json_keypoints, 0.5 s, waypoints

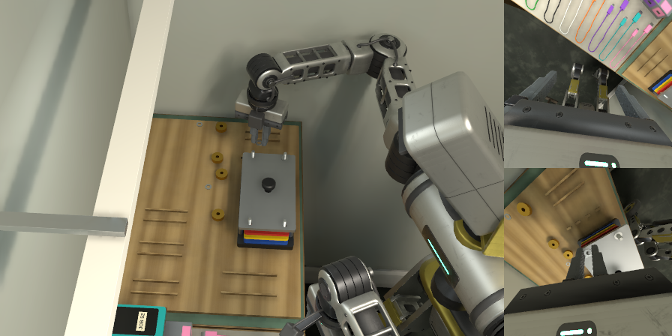R 259 -508 948, -1 0 -100, -78 62 1, 15. L 347 75 1076, 0 0 -100, 0 -100 0, 110. Base. Camera 655 486 2103, -23 -60 -76, -95 31 4
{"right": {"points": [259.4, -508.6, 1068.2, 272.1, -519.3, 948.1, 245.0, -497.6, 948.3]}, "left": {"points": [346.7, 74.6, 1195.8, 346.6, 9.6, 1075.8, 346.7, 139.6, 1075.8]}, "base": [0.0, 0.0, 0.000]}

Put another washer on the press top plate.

{"right": {"points": [277.6, -498.3, 1077.8, 284.4, -505.2, 957.8, 269.2, -491.6, 957.8]}, "left": {"points": [346.7, 74.6, 1195.8, 346.6, 9.6, 1075.8, 346.7, 139.6, 1075.7]}}
